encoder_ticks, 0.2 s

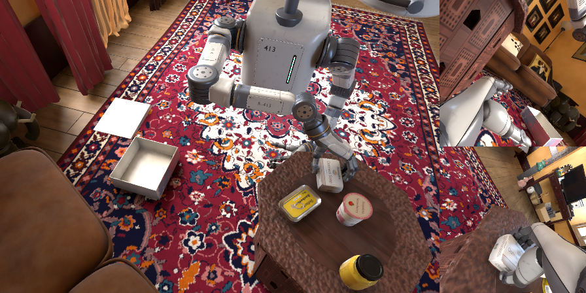R joints 91 1 -89 94 73 -48 -6, 372 218 452, 35 13 -93, -16 98 7, 57, tips 15 9 124, 22 81 125, 4 81 125, -12 82 121, -28 77 109. L joints -39 19 -11 75 -29 68 99, 161 68 205, 10 -99 -9, -97 -8 -23, 96, tips 15 12 123, 21 -106 124, 4 -106 125, -13 -107 122, -28 -104 102. Torso joints 23. Camera 843 16 1072, -59 -15 -79, -29 96 3
3081,2056,1031,3120,2879,1507,1985,57,15,9,124,22,81,125,4,81,125,-12,82,121,-28,77,109,1609,2262,1928,2900,1714,2824,3170,96,15,12,123,21,-106,124,4,-106,125,-13,-107,122,-28,-104,102,23

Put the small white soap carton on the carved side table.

3079,2057,1029,3120,2878,1508,1983,61,15,5,124,22,84,125,4,84,125,-12,85,121,-28,80,109,1608,2262,1928,2901,1714,2823,3170,96,15,12,123,21,-106,124,4,-106,125,-13,-107,122,-28,-104,102,23
